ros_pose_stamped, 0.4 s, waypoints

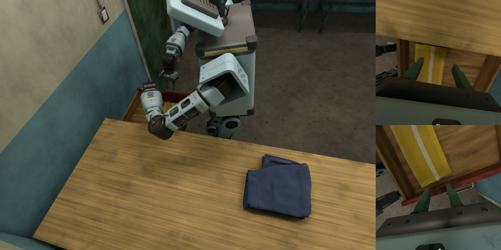R 345 -164 843, 8 21 -97, 95 -32 1, 40. L 395 107 871, 4 13 -99, 97 -23 0, 70. Base. Camera 22 925 1893, 13 -58 -80, -99 -9 -10
right_pose: {position: {x: 0.3447, y: -0.1639, z: 0.8428}, orientation: {x: -0.807, y: -0.580, z: -0.095, w: 0.064}}
right_gripper: {position: 0.0403}
left_pose: {position: {x: 0.3951, y: 0.1075, z: 0.8709}, orientation: {x: -0.784, y: -0.618, z: -0.054, w: 0.040}}
left_gripper: {position: 0.0704}
base: {forward: 0.0000, left: 0.0000, turn_left: 0.000}

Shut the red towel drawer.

right_pose: {position: {x: 0.3154, y: -0.1943, z: 0.8376}, orientation: {x: -0.815, y: -0.533, z: -0.190, w: 0.124}}
right_gripper: {position: 0.0228}
left_pose: {position: {x: 0.3853, y: 0.1338, z: 0.8973}, orientation: {x: -0.792, y: -0.606, z: -0.059, w: 0.040}}
base: {forward: 0.0000, left: 0.0001, turn_left: 0.000}
